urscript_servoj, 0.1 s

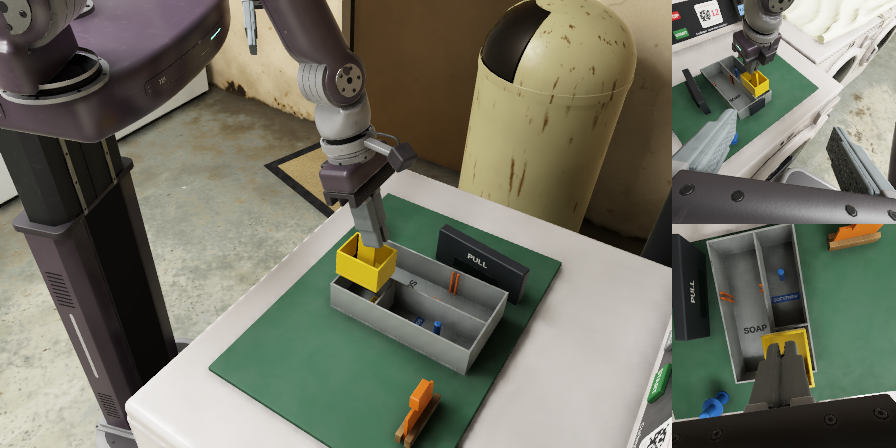R joints -11 13 71 71 134 -12 73, 463 -145 146, 30 -10 -95, -32 -95 0, 5. L joints 15 -7 44 141 97 55 -1, 275 60 316, 32 -75 -58, -93 -37 -4, 94. Torso joints 938. Camera 578 -749 680, -21 74 -64, 96 27 0
servoj([-0.1937, 0.2187, 1.2464, 1.2421, 2.3439, -0.2167, 1.2824]) # right
rq_move(242) # right
servoj([0.2676, -0.1171, 0.7746, 2.4593, 1.6887, 0.9535, -0.0174]) # left
rq_move(0) # left
set_torso([0.938])

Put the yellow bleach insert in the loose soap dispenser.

servoj([-0.1841, 0.2241, 1.2590, 1.2293, 2.3308, -0.2103, 1.2865]) # right
rq_move(255) # right
